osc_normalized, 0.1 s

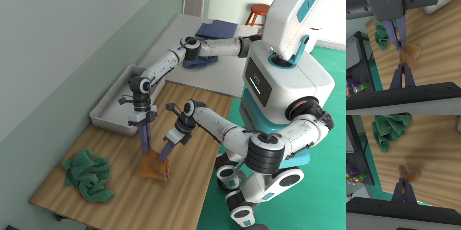R 585 76 936, -1 44 -90, -63 -70 -34, 8. L 528 128 935, 44 4 -90, -63 -70 -34, 8. Base. Camera 623 746 1788, -15 -70 -70, -98 18 3

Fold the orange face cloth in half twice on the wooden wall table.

[-0.014, -0.017, -0.029, 0.012, -0.007, 0.001, 0.93, -0.014, -0.015, -0.025, 0.003, -0.008, 0.000, 0.94, 0.000, 0.000, 0.000]
